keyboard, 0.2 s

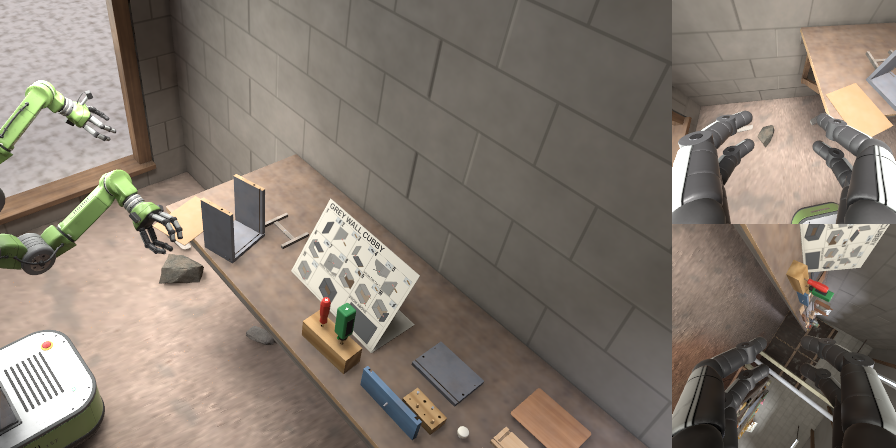R -390 1296 1284, 73 39 -56, 56 -81 18, 37, tips 18 -27 146, 18 27 146, -18 27 147, -18 -26 147. L -723 1266 1816, 61 70 36, 52 0 -86, 71, tips 18 44 146, 18 -43 147, -18 -44 147, -18 44 146. Base. Camera 2340, 6 67 74, 100 -8 0

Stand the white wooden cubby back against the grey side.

R> a19 f25 w34 k16 q6 j3
